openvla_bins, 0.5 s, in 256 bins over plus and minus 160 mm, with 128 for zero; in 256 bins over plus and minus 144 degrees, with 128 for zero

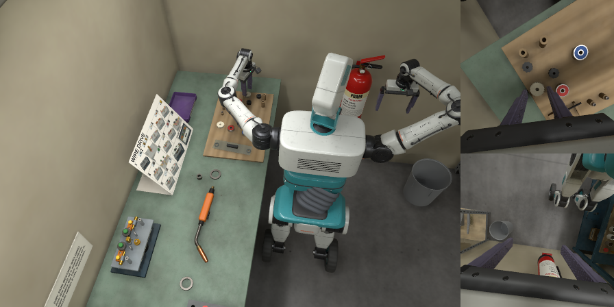R 774 -213 1773, 7 57 82, -98 -11 17, 128. L 97 -364 2141, 7 58 81, -53 71 -46, 51. Base. Camera 1600, -7 -57 -82

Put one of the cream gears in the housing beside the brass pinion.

128 128 128 128 128 128 255 129 137 140 128 128 128 101 128 128 128
